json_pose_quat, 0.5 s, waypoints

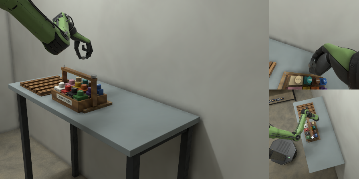R 477 -498 225, -1 -6 -100, 25 -97 5, 20, tips 16 27 125, 24 63 126, 6 61 125, -10 42 58. Base. Camera -1087 -492 557, 93 -18 -32, -17 -98 4
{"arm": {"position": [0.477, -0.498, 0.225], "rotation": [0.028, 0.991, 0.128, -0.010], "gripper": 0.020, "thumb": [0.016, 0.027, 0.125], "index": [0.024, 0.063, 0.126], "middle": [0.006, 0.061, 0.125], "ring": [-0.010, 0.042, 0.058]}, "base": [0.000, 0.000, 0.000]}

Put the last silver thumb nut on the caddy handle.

{"arm": {"position": [0.473, -0.422, 0.239], "rotation": [0.009, 0.980, 0.198, 0.011], "gripper": 0.005, "thumb": [0.016, 0.033, 0.124], "index": [0.023, 0.058, 0.124], "middle": [0.006, 0.060, 0.125]}}
